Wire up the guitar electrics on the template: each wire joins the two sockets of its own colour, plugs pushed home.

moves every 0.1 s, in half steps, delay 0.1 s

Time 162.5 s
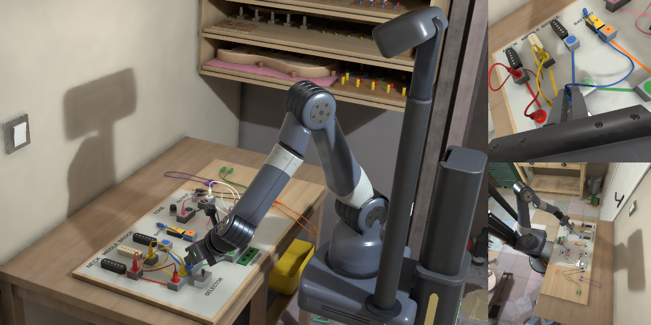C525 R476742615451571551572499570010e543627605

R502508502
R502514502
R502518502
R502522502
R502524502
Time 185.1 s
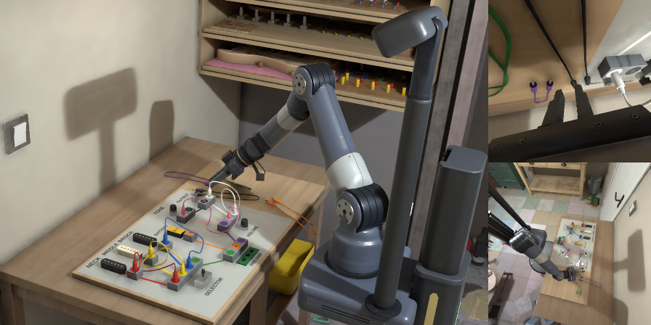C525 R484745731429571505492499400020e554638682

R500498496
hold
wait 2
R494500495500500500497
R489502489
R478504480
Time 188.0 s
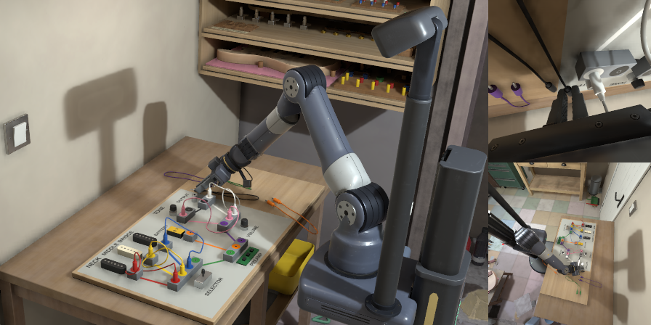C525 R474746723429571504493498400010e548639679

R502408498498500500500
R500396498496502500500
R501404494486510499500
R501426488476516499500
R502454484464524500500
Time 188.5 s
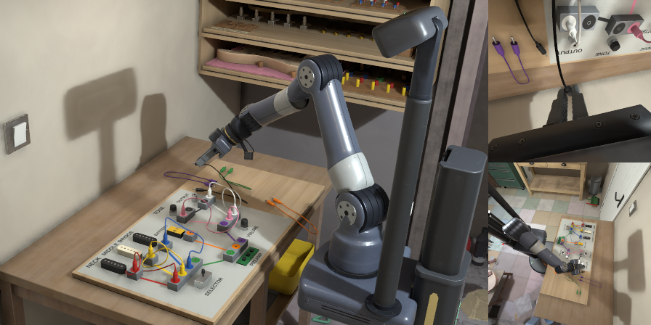C525 R474722722430572502488491401010e556628668

R502476480454530499500
R500492478448534498500
R500498478448536496500
R500500478449534492500
R502500478449534491500
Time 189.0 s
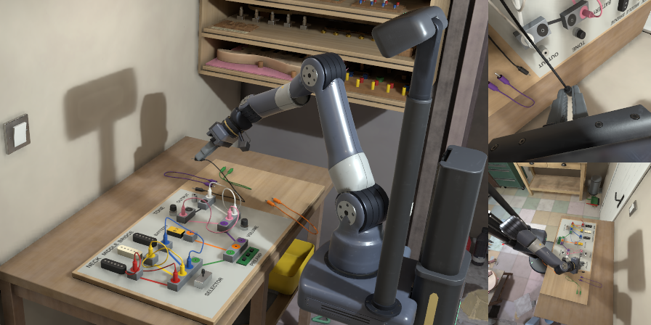C525 R474717716431572491459451423010e557626666

R502500478449534491500
R503500476449534489500
R502500478449534487500
R500498478451534485500
R500498478452534483500
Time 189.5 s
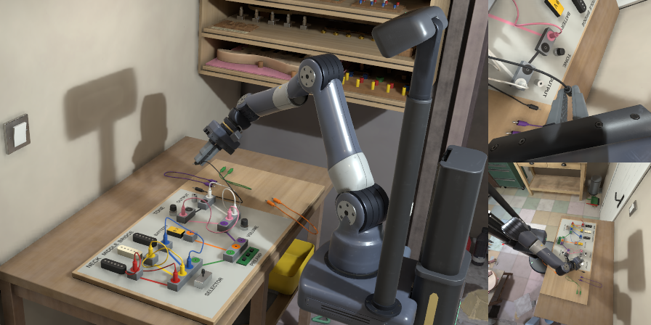C525 R475717710435572477434431470011e556627668

R503498476452534481500
R503498476454534479500
R502498478454534477500
R502500478454534477500
R502500478454534475500
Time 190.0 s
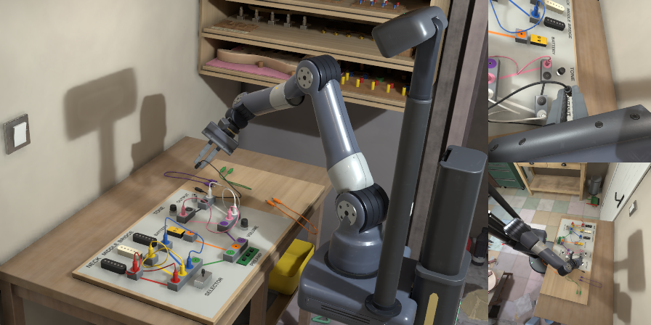C525 R475717704441572465420445524011e555628668

R501498476455534473500
R501500476457532471500
R502506478461530470500
R502514480463530470500
R501530486472522477500
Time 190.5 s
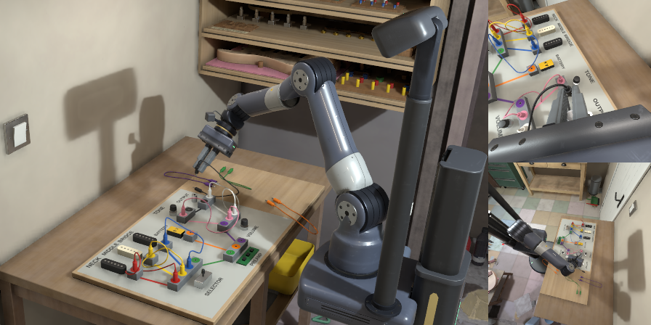C525 R475718698448571453424486563011e552630670

R503550490481514486500
R503564494491508493500
R502568498
R500558498500500500500
R498544496
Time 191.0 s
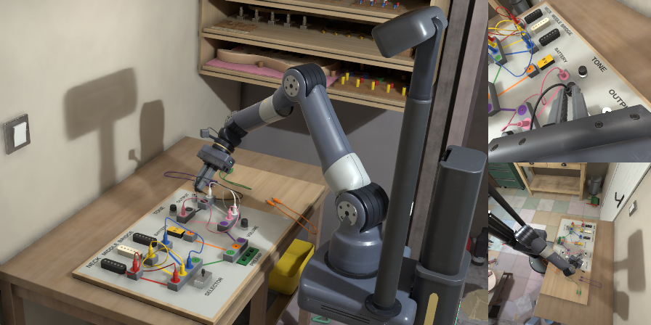C525 R475734696450570449429501571011e547637675

R489524487
R478510478
R476502475
R482498482
R491496489
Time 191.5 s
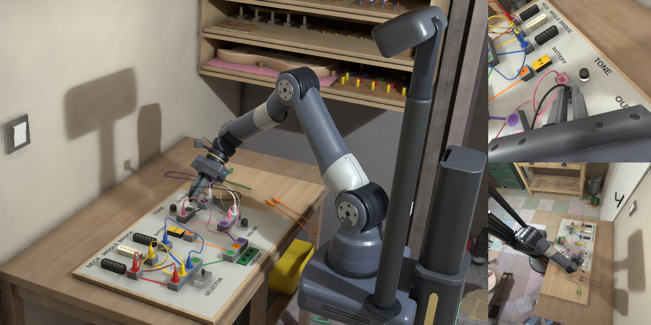C525 R470739692451571449429501571011e543640676

hold
hold
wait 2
R504506496498502502500
R505510494
R504510496
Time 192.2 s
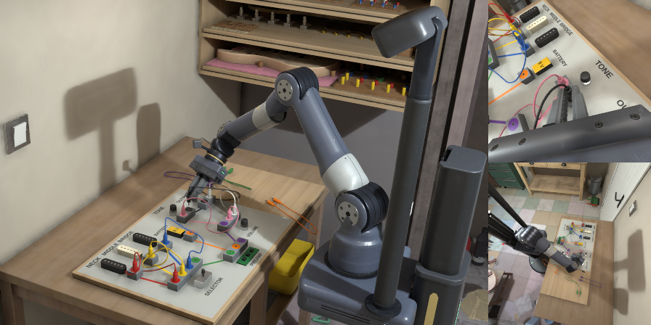C525 R470739691450570449430501571011e542640675

R502508498
R502508500
R502508500
R502508500
R502508498
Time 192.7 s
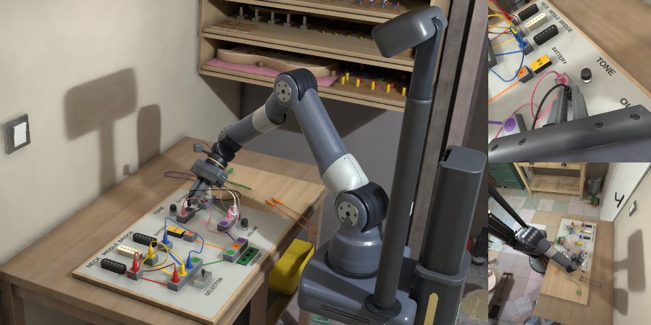C525 R470742690449570449430501571011e541641676

hold
hold
R502508500
R502514500
R502512498
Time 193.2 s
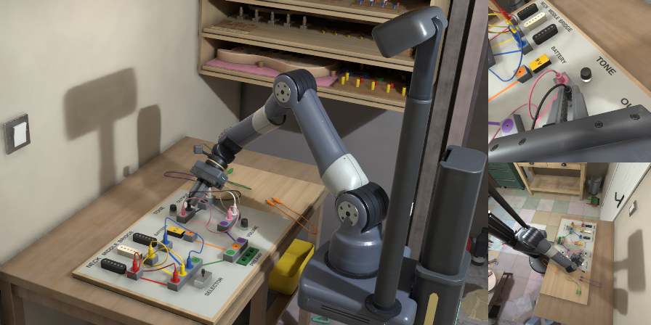C525 R470743690449569449430501571011e541642677

hold
R502504498
R502500500500500498510
R502500500500500498506
hold
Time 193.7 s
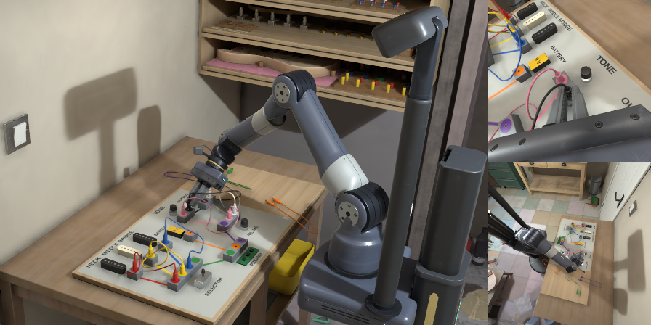C525 R470744690449569449430502572014e541642677

R502498498
R502496498
R498486496
R495474493
R495468491
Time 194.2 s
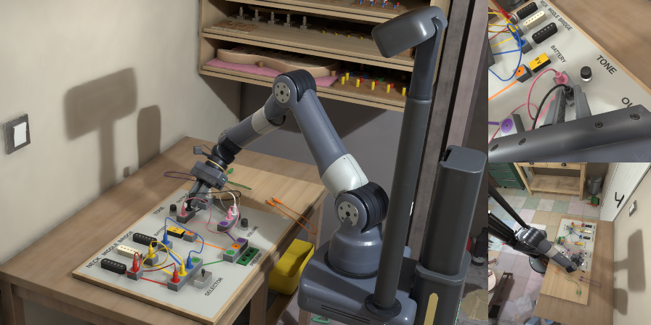C525 R470743690449569449430502572017e541642677

R495472491
R498482496
hold
hold
R500500498500500502483
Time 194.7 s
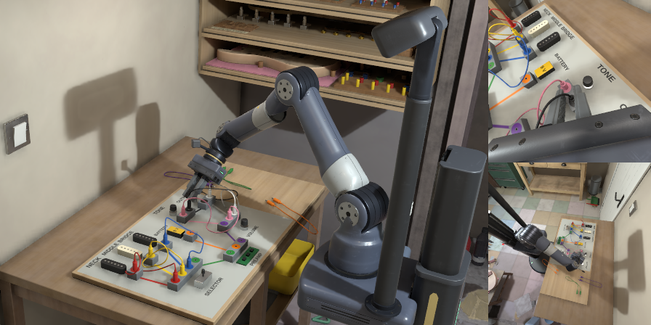C525 R469737689449569449430502572017e542639674

hold
R502498498500500500500
R502498500
hold
R502502500
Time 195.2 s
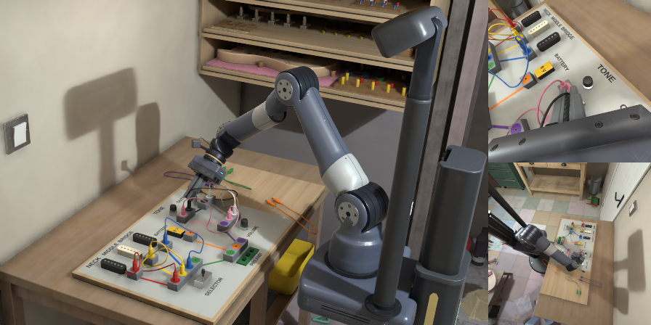C525 R468738689449569449430502572005e542639674

R502508500
R502520500
R502532500
R502536498
R502536498
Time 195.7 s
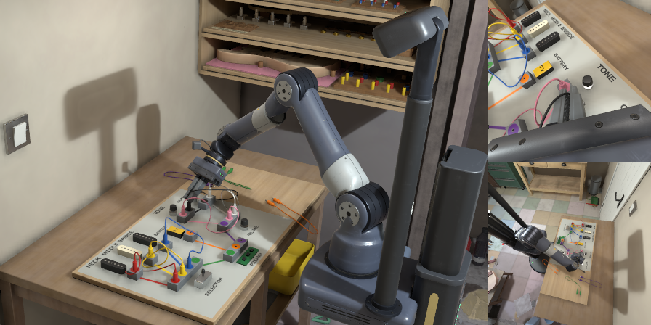C525 R468739689448568448430501571005e541640675

R502536498
hold
R504522500
R504514500
R504508500
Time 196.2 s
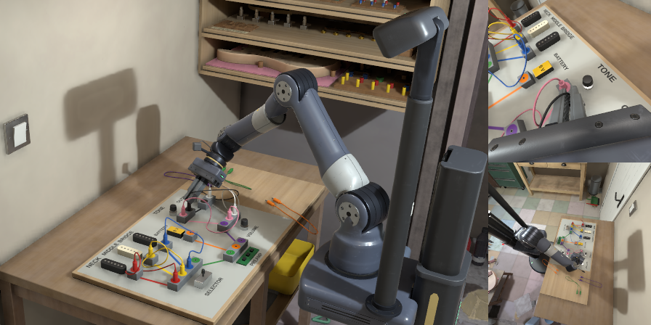C525 R468740689448567448430501571006e541641676

R504504500
hold
R504502500
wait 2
R504502500502500498511
hold
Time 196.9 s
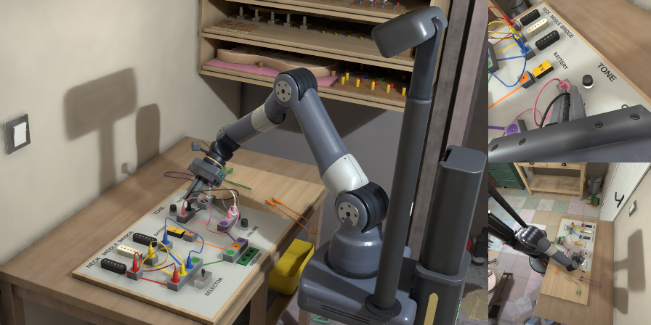C525 R468740689449569449430501572006e541640675

hold
hold
R504494502
R511484507
R517466514500500500509
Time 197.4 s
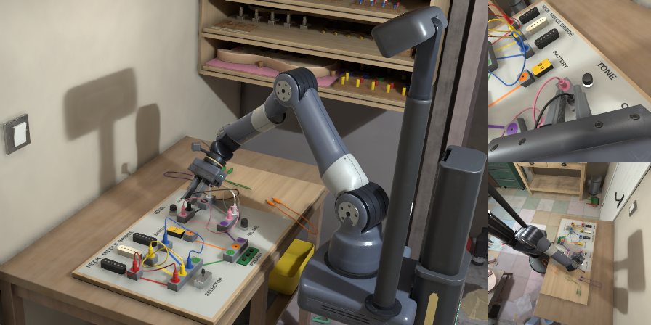C525 R469740689449570449430501572017e541640675

R520448518
R518440516502496502500
R509444511507492509500
R503462512516486516500
R504482519526478523500
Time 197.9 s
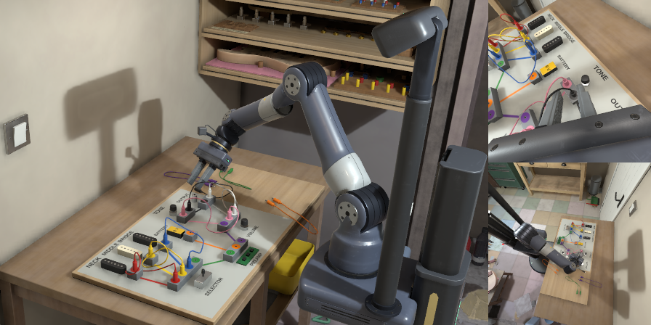C525 R472727693449569449428498570026e547634672

R503494525535470528500
R503500526539468530500
R503500526541466531500
R505500527543466529500
R503498525543466527500
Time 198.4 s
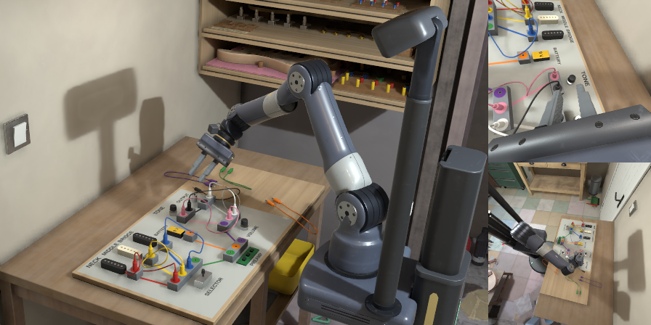C525 R473725700443570457419459541026e550633672

R503498526543466527500
R503500526546466525500
R505500527546466523500
R505498527548464521500
R503498526548464521500
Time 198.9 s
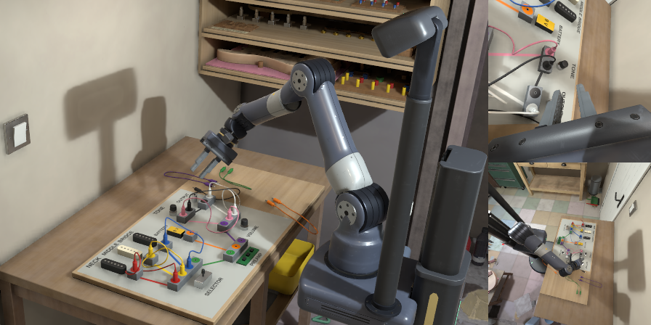C525 R473725707437571468427432491026e552632673

R503498526546464519500
R503500526548464517500
R503500526548466517500
R505498527549466515500
R505498527549464513500
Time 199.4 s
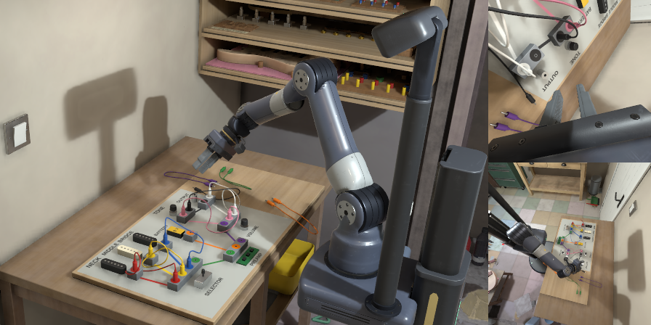C525 R474725715433571479452437439026e553632673

R503498526551464511500
R503500526549464509500
R505500527549464509500
R503506525548466507500
R504516521546470505500
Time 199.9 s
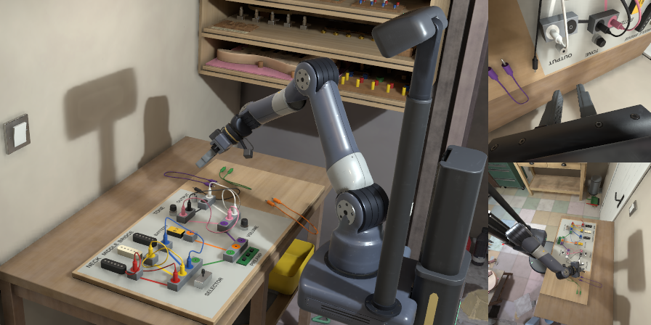C525 R475725723431571489485471406026e555632674

R502532516536476504500
R503552512522484502500
R501562506510492501500
R502564502504498500500
R502554500
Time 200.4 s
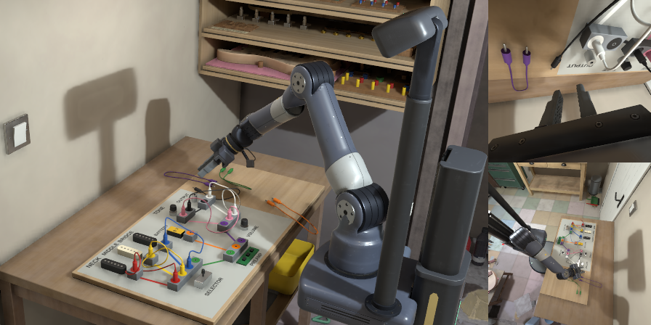C525 R475736727430571495505498400026e552636679

R502536498
R502518498
hold
hold
hold
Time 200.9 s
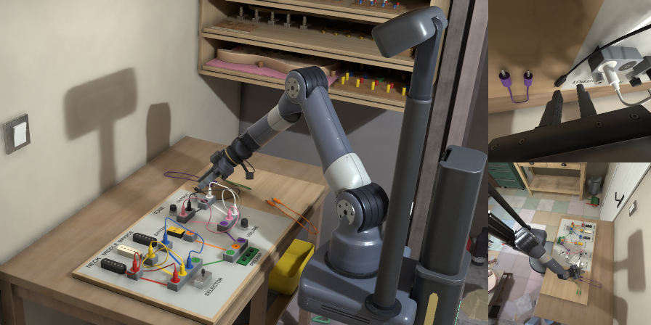C525 R475745727430571496505498400026e549641682

R500500500500506500500
R500502502500516502500
R497502506500530502500
R495502510502540502500
R495504510502544500500
R497506510500544500500
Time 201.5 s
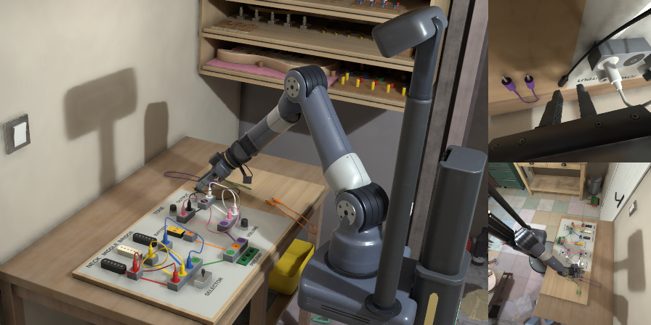C525 R474746728429570510484499401026e548639679

R499506506500532502500
R502508502500518500500
R502514502500508500500
R500518500
R500518500
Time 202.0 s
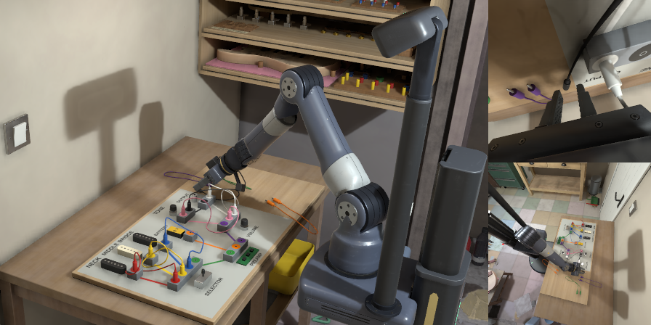C525 R474749730434570528460498408026e545639676

R500512500
hold
R500502500500500500474
hold
hold
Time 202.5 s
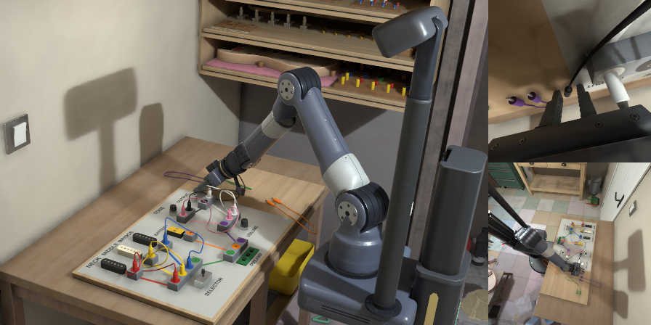C525 R474752730434570528460498408025e544640678

hold
hold
hold
hold
hold
R500484498
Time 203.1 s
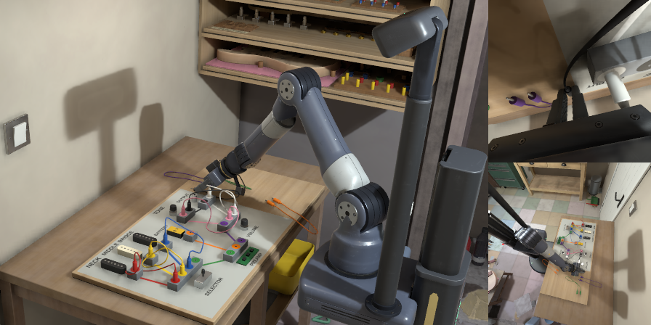C525 R474752730434570528460498409011e544640678

R500462498
R502442498
R502434498
R502416500
R502402500
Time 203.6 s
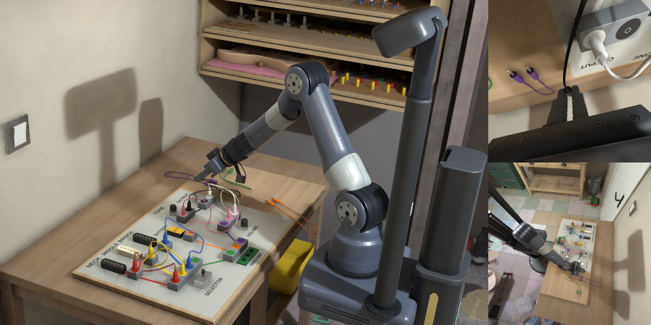C525 R474739730434570527460498408011e548634673

R502406498498506504500
R502420496493512507500
R503446494487518513500
R505472492484522516500
R505488492484526518500
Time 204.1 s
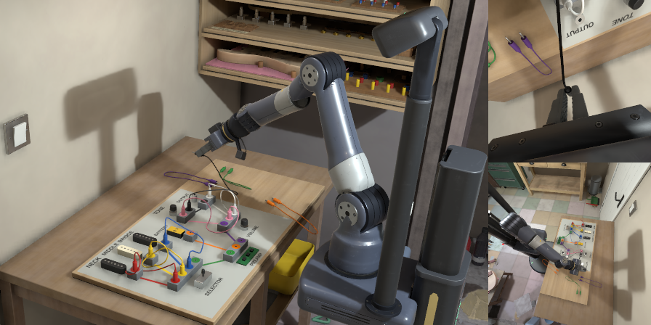C525 R474718729433568530451489414011e557625662

R505494492484526518500
R507498493487522513500
R507500493493518507500
R505500490495516506500
R507500491495514506500
